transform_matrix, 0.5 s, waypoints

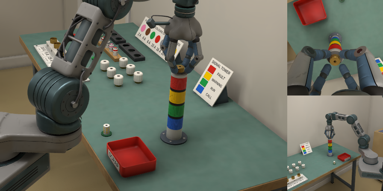R 561 -282 261, 0 -1 -100, 99 -16 0, 37, tips 0 -28 157, 28 0 157, 0 28 157, -28 0 157. Base. Camera -675 -787 852, 79 40 -47, 47 -88 5
matrix: 0.165 0.986 0.002 0.561 0.986 -0.165 -0.006 -0.282 -0.006 0.003 -1.000 0.261; gripper: 0.037; thumb: 0.000 -0.028 0.157; index: 0.028 0.000 0.157; middle: 0.000 0.028 0.157; ring: -0.028 0.000 0.157
base: 0.000 0.000 0.000

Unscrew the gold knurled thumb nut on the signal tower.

matrix: 0.959 0.282 -0.001 0.561 0.282 -0.959 0.001 -0.282 -0.001 -0.002 -1.000 0.261; index: 0.027 0.000 0.157
